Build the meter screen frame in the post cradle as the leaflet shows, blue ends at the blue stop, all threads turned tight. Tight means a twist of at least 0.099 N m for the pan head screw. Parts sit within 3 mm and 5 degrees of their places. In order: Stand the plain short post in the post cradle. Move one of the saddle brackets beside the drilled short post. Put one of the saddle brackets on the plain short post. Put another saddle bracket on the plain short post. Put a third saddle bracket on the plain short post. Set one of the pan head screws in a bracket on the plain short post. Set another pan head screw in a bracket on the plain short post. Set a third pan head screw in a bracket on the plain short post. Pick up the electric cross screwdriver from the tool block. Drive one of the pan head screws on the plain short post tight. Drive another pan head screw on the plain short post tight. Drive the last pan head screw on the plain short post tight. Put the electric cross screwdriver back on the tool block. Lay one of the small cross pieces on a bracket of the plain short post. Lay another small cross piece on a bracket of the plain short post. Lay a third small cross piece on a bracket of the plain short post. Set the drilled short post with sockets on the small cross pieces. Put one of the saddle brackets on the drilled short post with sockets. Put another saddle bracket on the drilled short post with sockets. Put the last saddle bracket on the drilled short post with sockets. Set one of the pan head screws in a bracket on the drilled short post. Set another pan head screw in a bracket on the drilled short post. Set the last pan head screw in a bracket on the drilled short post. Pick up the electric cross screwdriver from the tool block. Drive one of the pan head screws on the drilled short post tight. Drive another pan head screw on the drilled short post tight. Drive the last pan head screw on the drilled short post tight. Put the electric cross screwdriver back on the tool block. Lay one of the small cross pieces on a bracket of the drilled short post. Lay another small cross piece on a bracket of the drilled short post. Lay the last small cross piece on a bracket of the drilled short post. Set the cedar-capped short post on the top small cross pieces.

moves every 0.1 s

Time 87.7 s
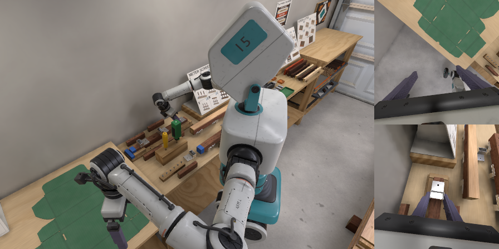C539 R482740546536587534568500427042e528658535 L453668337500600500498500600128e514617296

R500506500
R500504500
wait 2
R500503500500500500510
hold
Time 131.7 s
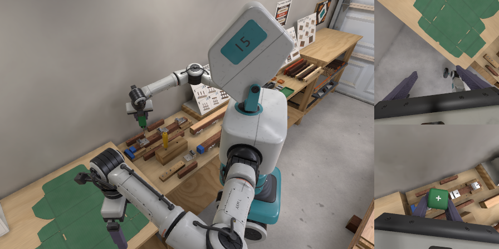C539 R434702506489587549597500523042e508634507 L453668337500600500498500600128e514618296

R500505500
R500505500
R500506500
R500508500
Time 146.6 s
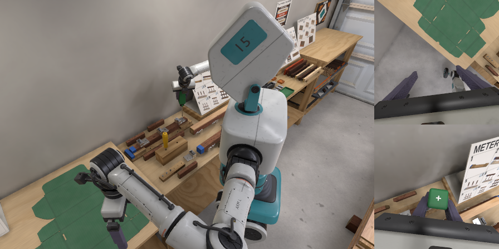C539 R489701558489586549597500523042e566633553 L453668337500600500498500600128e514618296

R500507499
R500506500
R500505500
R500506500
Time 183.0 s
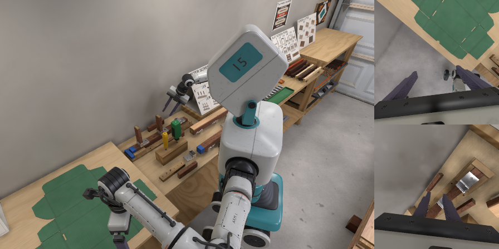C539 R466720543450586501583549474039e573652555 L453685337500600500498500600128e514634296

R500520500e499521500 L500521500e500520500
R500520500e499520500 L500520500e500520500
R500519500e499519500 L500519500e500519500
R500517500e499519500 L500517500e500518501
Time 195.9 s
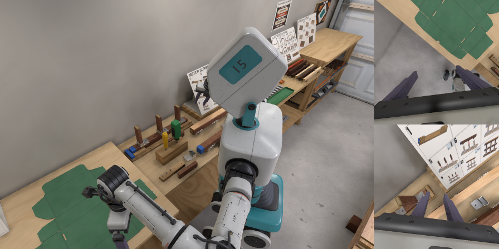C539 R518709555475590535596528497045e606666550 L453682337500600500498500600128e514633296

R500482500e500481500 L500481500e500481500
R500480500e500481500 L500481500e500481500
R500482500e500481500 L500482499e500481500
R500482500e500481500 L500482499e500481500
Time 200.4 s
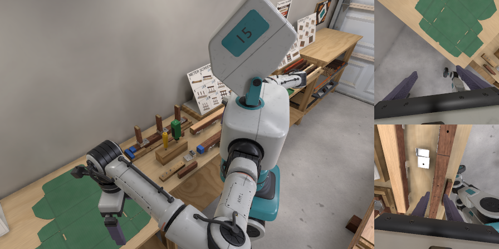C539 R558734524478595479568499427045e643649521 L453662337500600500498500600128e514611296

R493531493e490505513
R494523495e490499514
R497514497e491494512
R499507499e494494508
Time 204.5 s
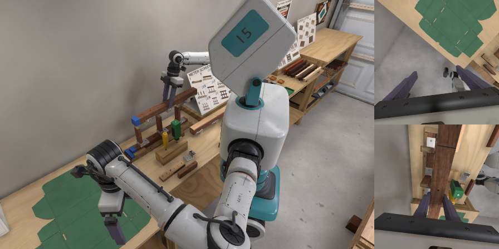C539 R470685514478595479568500427038e555635552 L453662337500600500498500600128e514611296

R500513500
R501505500
R501502500
hold
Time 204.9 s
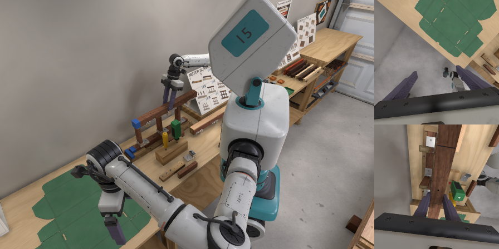C539 R470690514478595479568500427038e556637552 L453662337500600500498500600128e514611296

hold
hold
R497499502
R491501504
R483502508
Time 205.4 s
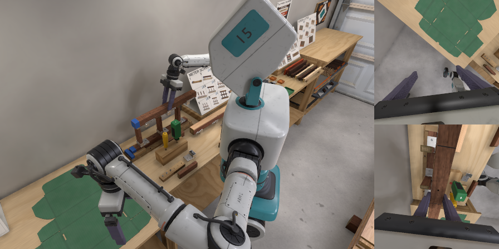C539 R468691515478595479568500427038e554637551 L453662337500600500498500600128e514611296

R476503511
R473504512500501501500
R475507511
R483511508e489501494
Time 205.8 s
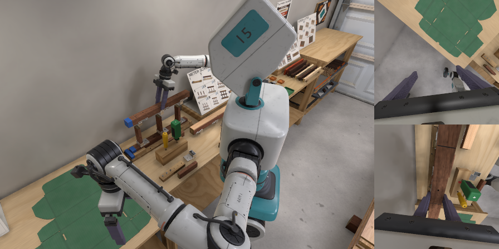C539 R458693520478595479568499427038e546638548 L453662337500600500498500600128e514611296

R492515504
R498515501
R500514500
R500511500
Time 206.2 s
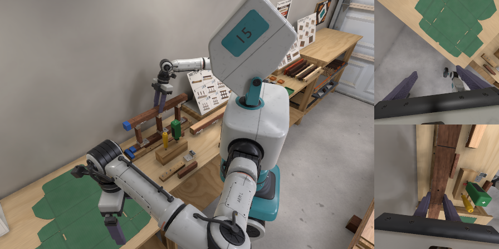C539 R455701521477595479568500426038e545640547 L453662337500600500498500600128e514611296

R501511500
R501508500
R500506500
hold
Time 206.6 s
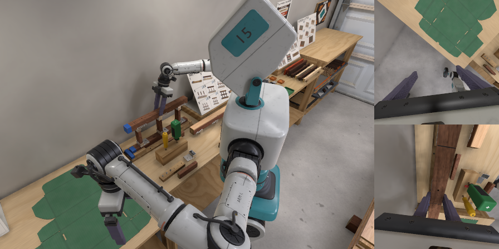C539 R455705521477595479568500426038e545642547 L453662337500600500498500600128e514611296

hold
hold
R500502500500500500517
hold
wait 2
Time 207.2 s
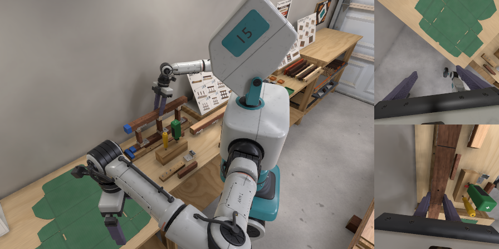C539 R455705521477595479568500427046e545642547 L453662337500600500498500600128e514611296

hold
hold
hold
hold
R502493502
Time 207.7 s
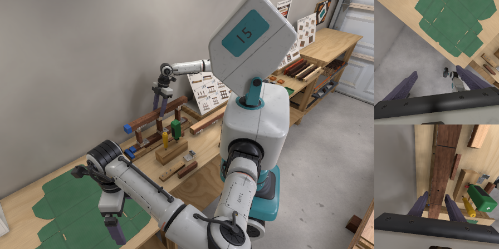C539 R455706521477595479568500427055e545642547 L453662337500600500498500600128e514611296

R504486503
R506476505
R509470507
R518468509502500498500
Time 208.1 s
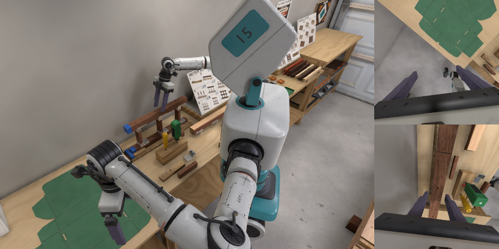C539 R458696523477595479568500427055e547639549 L453662337500600500498500600128e514611296

R529472511505500495500
R544483513508500491500
R557496514510501488500
R564507514510501487500
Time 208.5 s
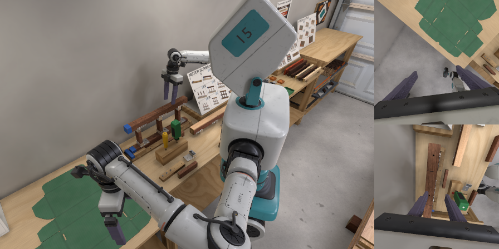C539 R476688528488599490567501426055e556634552 L453662337500600500498500600128e514611296

R566514513511500487500e534498509
R567519513511500487500
R566521512511500487500
R565524512510500487500
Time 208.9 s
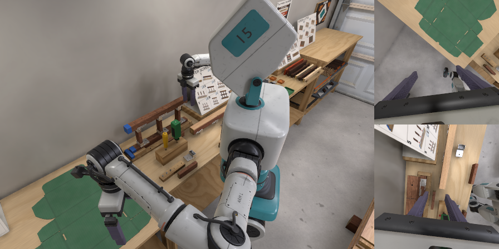C539 R505695534506600506567501426055e571635555 L453662337500600500498500600128e514611296

R564526512510500488500
R563528512510501488500
R561528512510501488500
R559530512510500488500
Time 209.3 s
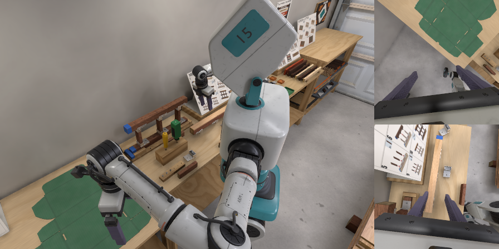C539 R529706538520596519567501426055e585639555 L453662337500600500498500600128e514611296

R557533513510500489500
R549535514508500491500
R540536514506500493500
R528532513504500495500
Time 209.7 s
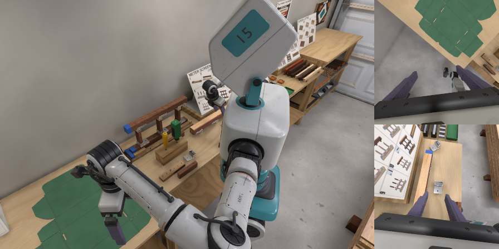C539 R554722544535588532567500426055e595641554 L453662337500600500498500600128e514611296

R518526510
R509517506
R504508504
R501503502
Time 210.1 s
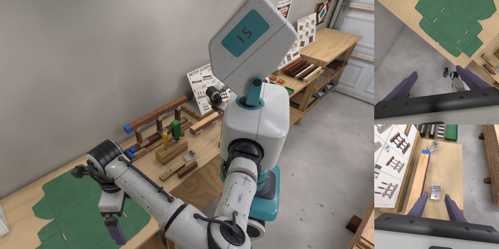C539 R559730547537587533567500426055e597642553 L453662337500600500498500600128e514611296

R500502501
R500501500
hold
hold
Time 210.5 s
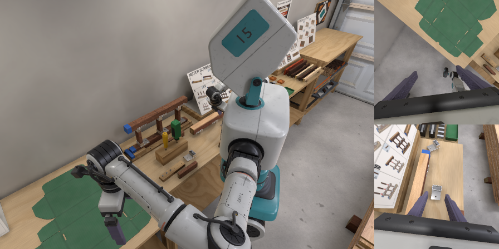C539 R559731547537587533567500426055e597642553 L453662337500600500498500600128e514611296

R502504501
R504510504
R507518507500498500500
R510526510500497500500
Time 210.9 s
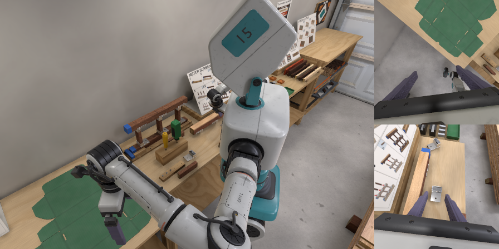C539 R561735549537587534568500426055e597642553 L453662337500600500498500600128e514611296

R512530512
R513531512
R511526510
R508519508
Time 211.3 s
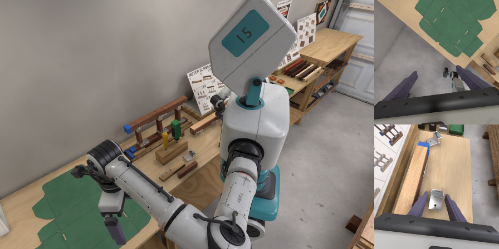C539 R567749554536587534569500427055e597644553 L453662337500600500498500600128e514611296

R504511504
R502505502
R501502501
hold
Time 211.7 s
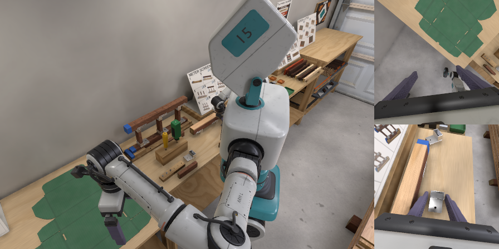C539 R568751555536587534569500427055e597644553 L453662337500600500498500600128e514611296

hold
R500500500
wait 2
R500500500500500500460
R500500500500500500460
R500500500500500500460
R500500500500500500460
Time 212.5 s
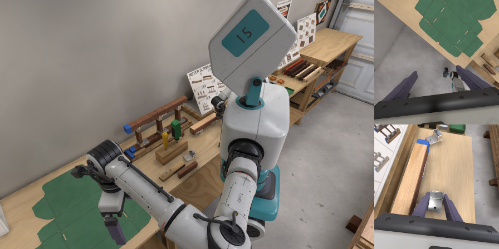C539 R568751555536587534569500427043e597644553 L453662337500600500498500600128e514611296

R500500500500500500490
R500500500500500500490
R500497500500500500490
R500490500
R496479497
R489468492
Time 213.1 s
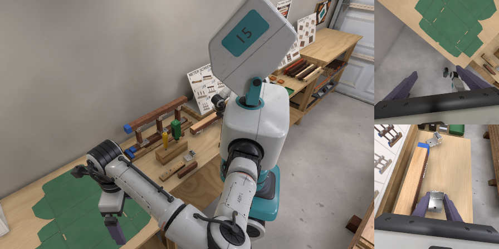C539 R568748555536587534569500427042e599643553 L453662337500600500498500600128e514611296

R477461485
R464460479
R455461474e459503508
R451464472501501500500e447500506
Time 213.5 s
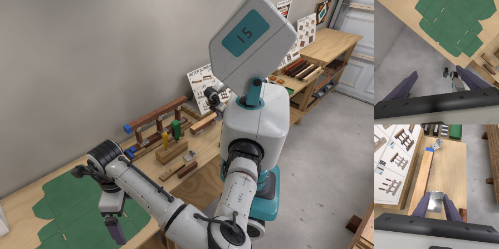C539 R556732548536587534569500427042e591643554 L453662337500600500498500600128e514611296

R449466473501506503500
R449469473501513507500
R449471474502519512500
R450474475502524515500
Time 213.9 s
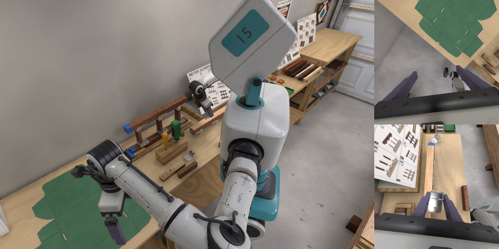C539 R530716535532590530554509417042e570641555 L453662337500600500498500600128e514611296

R452476476502529516500
R454478478501532517500
R456479479500533517500
R457480480499534516500e482492494
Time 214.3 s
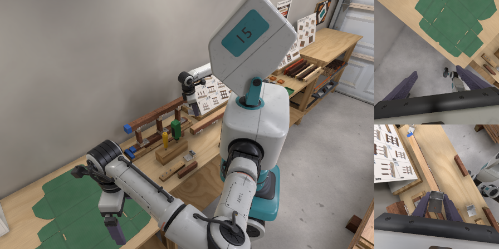C539 R512707527523595521514518403042e559639553 L453662337500600500498500600128e514611296

R458481480498536515500e482492494
R459482481497537515500e486493495
R459483482495538514500
R460482482494539512500
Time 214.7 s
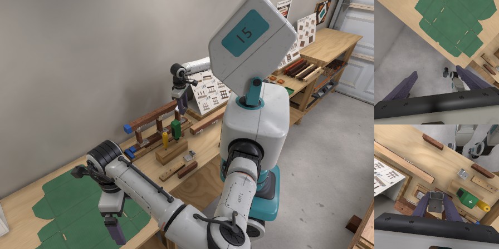C539 R492698517508599507451510414042e551636550 L453662337500600500498500600128e514611296

R460483483492539511500
R461483484491539510500
R461484484490539508500
R461484484488539507500
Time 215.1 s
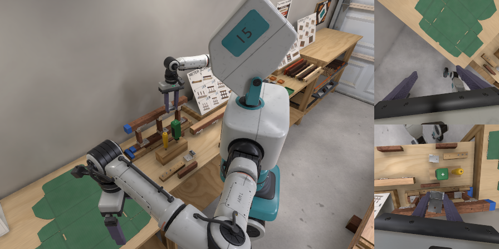C539 R474690510494600493410491456042e545635547 L453662337500600500498500600128e514611296

R461484484487539506500
R462484485485539505500e489498494
R461485485484539503500e489496493
R461486486482538502500
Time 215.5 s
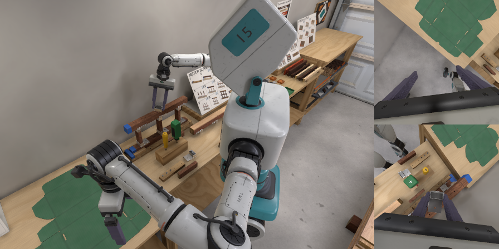C539 R457683504479596480403482517042e540634544 L453662337500600500498500600128e514611296

R460486486481537500500
R458486486481535499500
R458490487483529499500
R459496490488521499500
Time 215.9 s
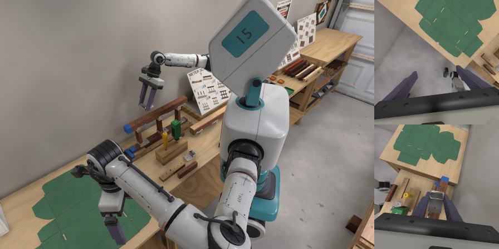C539 R439678498467589468425495566042e532635539 L453662337500600500498500600128e514611296

R466504493493512500500
R478513496
R489516499
R496513500500500500500
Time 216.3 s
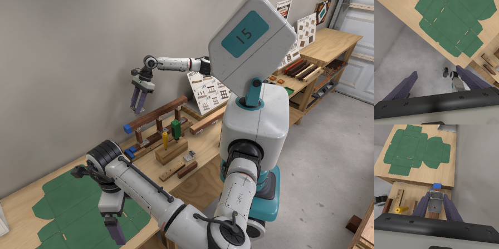C539 R429681496464587466432500573042e525637534 L453662337500600500498500600128e514611296

R499507500
R501503500
R501501500
hold
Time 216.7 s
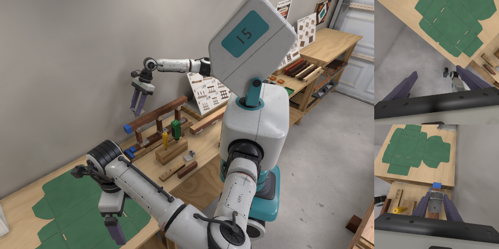C539 R428684496464587466432500573042e525638534 L453662337500600500498500600128e514611296

hold
hold
R500504500
R501510500
R501517500
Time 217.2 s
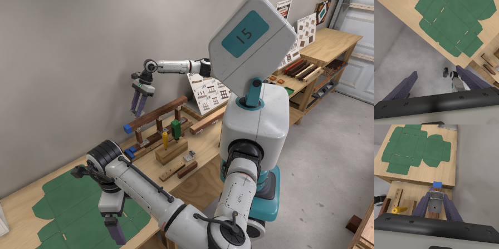C539 R428687496464587466432500573042e525639534 L453662337500600500498500600128e514611296

R500521500
R500521500
R500517500
R500512501
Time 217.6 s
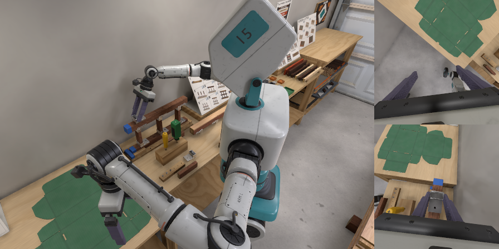C539 R428696496464587466432500573042e526643534 L453662337500600500498500600128e514611296

R500509501
R500507500
R500506500
hold
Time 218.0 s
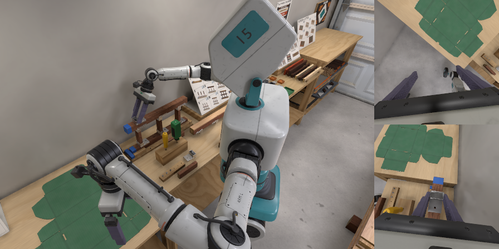C539 R428698496464587466432500573042e526645534 L453662337500600500498500600128e514611296

R501502500
hold
hold
R500502500500500500513
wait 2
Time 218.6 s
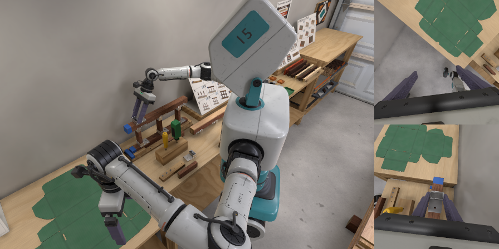C539 R428698496463587466432500573042e526645534 L453662337500600500498500600128e514611296

hold
hold
hold
hold
hold
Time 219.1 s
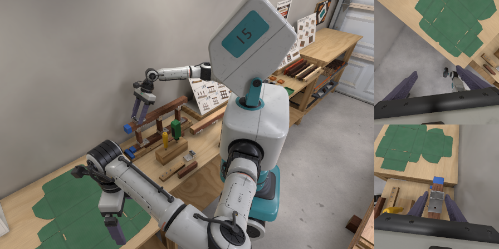C539 R428699496463587466432500573055e526645534 L453662337500600500498500600128e514611296

R502494502
R506487505
R510479509
R515476513500501499500
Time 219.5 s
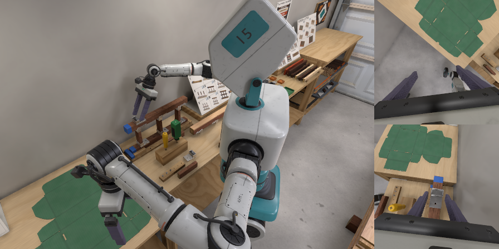C539 R432692499463587466432500574055e529643537 L453662337500600500498500600128e514611296

R528478521500503497500
R541483529500505495500
R550488534500506494500
R555494535501506494500
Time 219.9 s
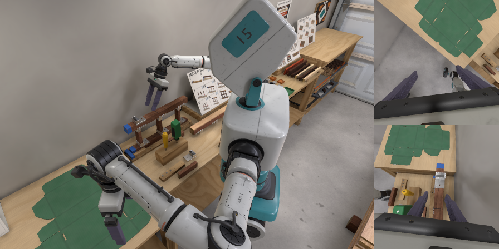C539 R447686510466589469438503578055e542639546 L453662337500600500498500600128e514611296

R557497536501507494500
R558499537501507493500
R558501537500507493500
R558502536500507493500
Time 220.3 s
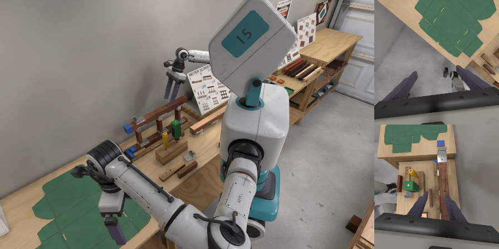C539 R475685527471592474448508585055e565638554 L453662337500600500498500600128e514611296

R558503536501507493500
R558503536501507493500
R558503536501507494500
R558504536501507494500
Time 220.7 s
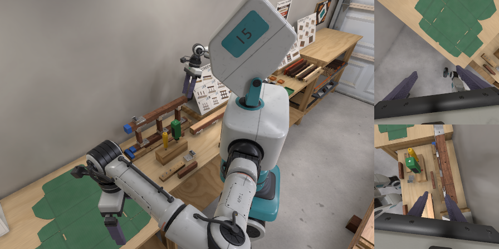C539 R501686542476595478459510591055e588638555 L453662337500600500498500600128e514611296

R558505536502507494500
R557505536502507494500
R557505536502508494500
R557506536501508494500
